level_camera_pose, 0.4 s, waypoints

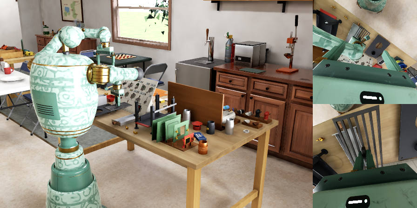R -287 745 2294, 0 100 0, -65 0 76, 10. L -352 433 2235, 0 100 0, -90 0 44, 110. Base. Camera 872, 0 31 95, 100 0 0
R428686824500600500435500576010 L412608809500600500410500544110 B500500500

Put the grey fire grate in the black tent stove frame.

R451659813500600500431500572000
